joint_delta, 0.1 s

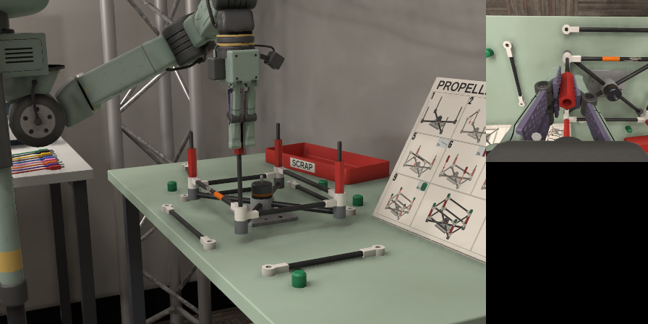R joints 16 113 76 92 -114 -102 79, 420 -455 191, 0 0 -100, 22 98 0, 16. Torso joints 579. Base. Camera -239 -1395 389, 57 80 -21, 81 -58 -3

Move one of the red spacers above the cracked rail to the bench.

R516517512457492494454484 T499
